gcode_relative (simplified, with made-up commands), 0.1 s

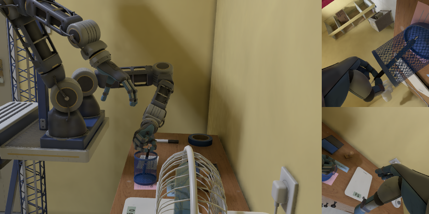R 436 -389 1116, 0 0 -100, 96 -28 0, 81, tips 13 -10 103, 18 89 104, 3 90 105, -11 90 102. L 526 -299 922, 47 -82 -32, 86 51 -5, 0, tips 15 -29 90, 16 -46 91, 5 -38 53, -8 -36 48. Camera 575 -1346 1350, -1 97 -25, 100 2 4

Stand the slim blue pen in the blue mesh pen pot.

T2 G91 G1 X-0.1 Y0.3 Z-1.5 A0.0 B0.0 C0.0 S0.5
